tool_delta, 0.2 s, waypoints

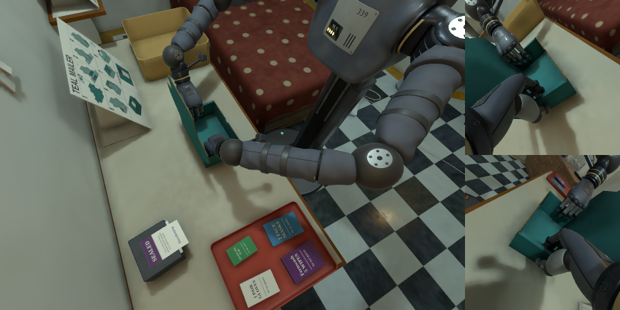R -124 672 561, 0 100 0, 50 0 -86, 6, tips 16 38 123, 21 59 124, 4 59 125, -13 59 122, -28 58 109. L -18 671 370, 0 100 1, 46 1 -89, 15, tips 16 -35 123, 22 -65 125, 4 -65 124, -12 -64 121, -28 -63 110. Camera 1513, 3 88 48, 100 -3 0

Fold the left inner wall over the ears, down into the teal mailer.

R500501499499499500499t500502499i500501500m500500499r500501500l500501500 L499502508499500500485t503467484i498521492m500510496r500503499l500500500
